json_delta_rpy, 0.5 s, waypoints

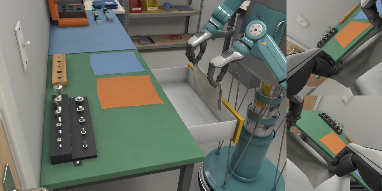R 357 -98 939, 0 0 -100, 100 -1 0, 0, tips 15 36 124, 21 48 125, 4 46 125. L 352 93 939, 0 0 -100, -100 0 0, 0, tips 16 -45 124, 21 -58 125, 4 -56 125. Base. Camera 868 876 1430, -24 -81 -53, -96 26 4

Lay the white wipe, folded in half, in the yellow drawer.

{"right": {"position": {"x": -40.3, "y": 1.0, "z": -76.9}, "rotation": {"roll": -0.1, "pitch": 0.2, "yaw": 0.0}, "thumb": {"thumb_x": 2.0, "thumb_y": 15.8, "thumb_z": -6.1}, "index": {"index_x": -1.1, "index_y": -11.4, "index_z": -5.1}, "middle": {"middle_x": 0.5, "middle_y": -4.8, "middle_z": -3.1}}, "left": {"position": {"x": -40.0, "y": 0.5, "z": -75.7}, "rotation": {"roll": 0.1, "pitch": 0.2, "yaw": 0.0}, "thumb": {"thumb_x": 0.6, "thumb_y": -14.5, "thumb_z": -5.9}, "index": {"index_x": -0.7, "index_y": 8.8, "index_z": -3.1}, "middle": {"middle_x": 0.4, "middle_y": 3.2, "middle_z": -1.3}}}
